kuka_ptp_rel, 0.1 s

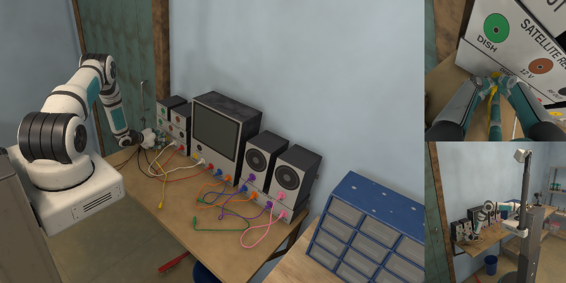R joints -45 76 86 54 -54 92, 650 367 46, 91 0 -42, -13 -95 -28, 7, tips 0 -10 146, 10 -3 146, 6 9 146, -7 11 147, -13 -4 146. Torso joints 894. Base. Camera -96 -623 853, 63 55 -55, 69 -72 7

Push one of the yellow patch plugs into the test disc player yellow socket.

PTP_REL {A1 0.17, A2 0.15, A3 -0.46, A4 -0.04, A5 0.12, A6 -0.25}
GRIP(25.4)
